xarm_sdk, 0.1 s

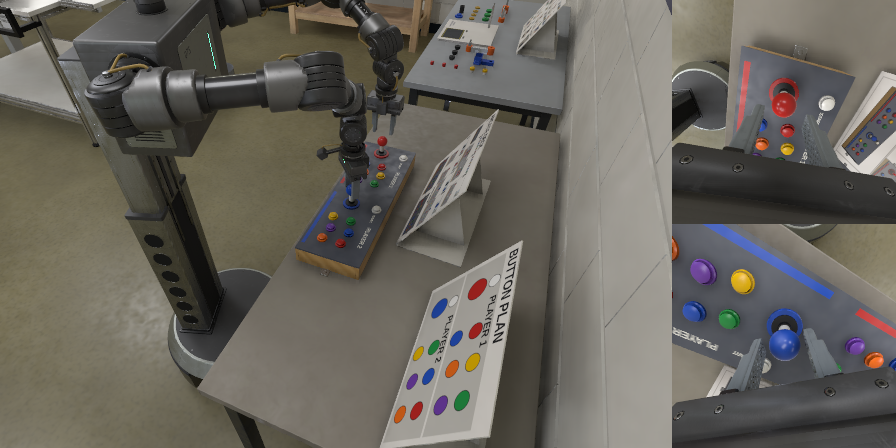R 501 -6 115, 0 0 -100, -39 92 0, 46. L 591 260 156, 0 0 -100, 96 -30 0, 46. Base. Camera 540 -949 907, -7 71 -70, 100 8 -1
right.set_servo_cartesian([501.1, -6.3, 115.0, -180.0, -0.1, -157.3])
right.set_gripper_position(358)
left.set_servo_cartesian([590.7, 260.3, 155.7, 179.9, 0.2, 72.8])
left.set_gripper_position(358)
base.move(0.0, 0.0, 0.0)

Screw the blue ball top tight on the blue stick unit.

right.set_servo_cartesian([500.4, -5.9, 114.8, -180.0, -0.1, -125.3])
left.set_servo_cartesian([590.6, 260.4, 156.0, 179.8, 0.2, 72.8])
